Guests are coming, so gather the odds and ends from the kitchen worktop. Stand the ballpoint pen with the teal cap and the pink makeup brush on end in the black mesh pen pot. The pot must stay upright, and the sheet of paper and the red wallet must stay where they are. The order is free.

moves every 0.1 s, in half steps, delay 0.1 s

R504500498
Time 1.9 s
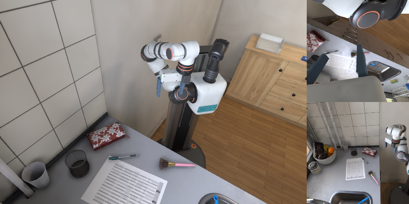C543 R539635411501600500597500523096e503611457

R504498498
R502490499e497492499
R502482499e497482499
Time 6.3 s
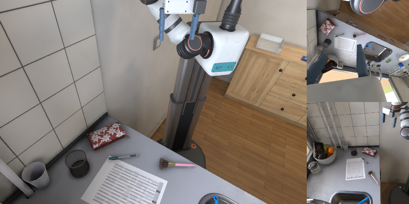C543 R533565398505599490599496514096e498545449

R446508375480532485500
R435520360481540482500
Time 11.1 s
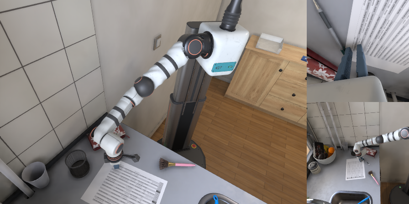C543 R471698350498599510518510402018e498620401

R501506502500500500505
hold
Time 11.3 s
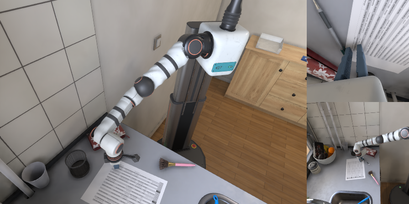C543 R471698350499599510518510402018e498620401

R501506502498500501510
hold
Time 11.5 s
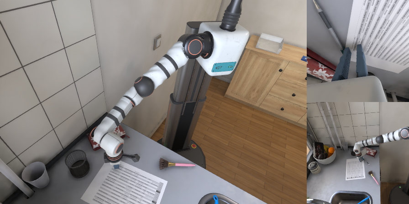C543 R471698350498600509518509402027e498620401

R501504502500500500505
R501504502500500500500
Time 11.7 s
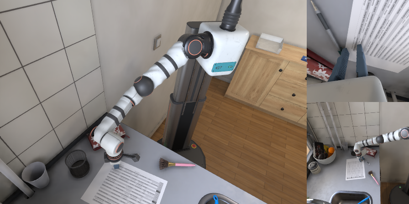C543 R471698350499600509518509402032e498620401

R501504502500500500505
R501504502498500501500
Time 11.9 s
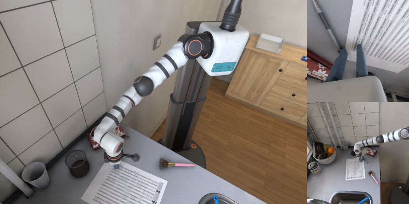C543 R471698350499600509519509402036e498620402

R501504502498500501505
hold
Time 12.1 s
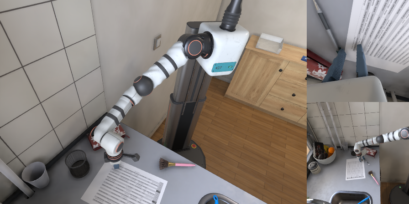C543 R471698350498600508519508402042e497620403

R501506502500502500505
hold
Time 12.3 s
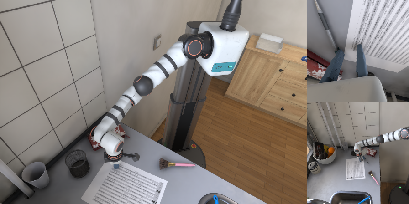C543 R471698350499600508519508402046e497620403

R502504504498500501500
hold
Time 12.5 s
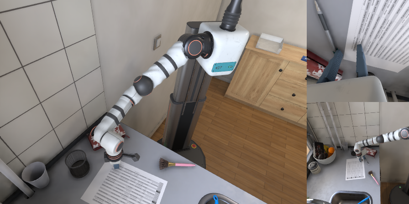C543 R471698350498600507518507402047e497620403

hold
hold
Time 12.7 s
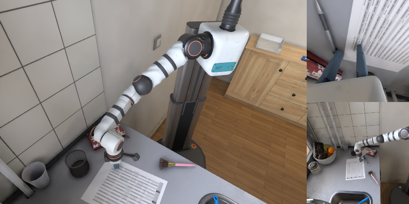C543 R471698350499600506518507402047e497621404

R502490499
R502474499502502499497
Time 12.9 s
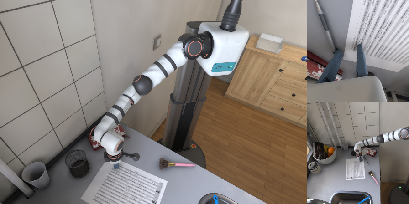C543 R471698350498600507518507402047e496620404

R501448502499506494500
R498428510497514488500
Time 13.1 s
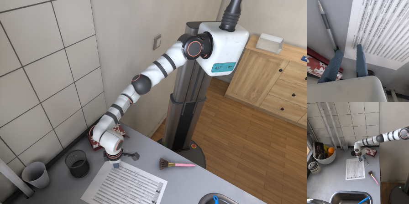C543 R471693350500600507516506402044e494618405

R493440519494524483500
R491464524493530477500
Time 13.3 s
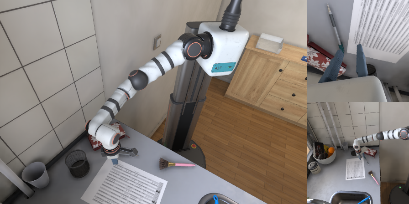C543 R470686351507600504508504400044e491614409

R490486522493528477500
R492504517494522483500
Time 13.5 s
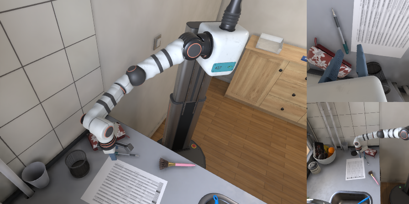C543 R469684353514599501499502400044e489613410

R498510510498514490500
R503510505
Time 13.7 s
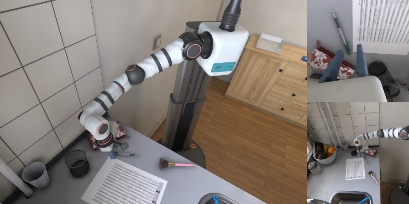C543 R468685355520598498491500400044e489613411

hold
R503500501500500500500
